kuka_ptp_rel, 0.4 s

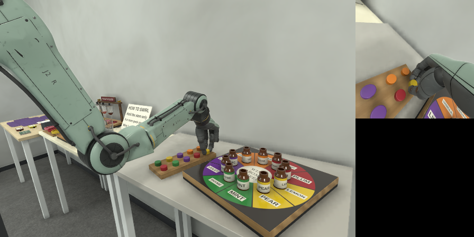R joints -30 16 90 11 -71 -18, 570 352 38, 0 0 -100, 67 74 0, 16, tips 19 38 148, 31 72 150, 7 74 150, -13 49 73. Torso joints 692. Base. Camera 307 -401 384, 19 95 -24, 97 -22 -8

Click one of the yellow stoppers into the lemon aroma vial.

PTP_REL {A1 0.64, A2 1.33, A3 6.02, A4 -0.32, A5 -7.32, A6 1.33}
GRIP(1.3)
SET_thumb({thumb_x -0.1, thumb_y 0.7, thumb_z 0.1})
SET_index({index_x 0.1, index_y -0.5, index_z 0.1})
SET_middle({middle_x 0.2, middle_y -0.1, middle_z 0.0})
SET_ring({ring_x 0.0, ring_y 1.4, ring_z -4.1})
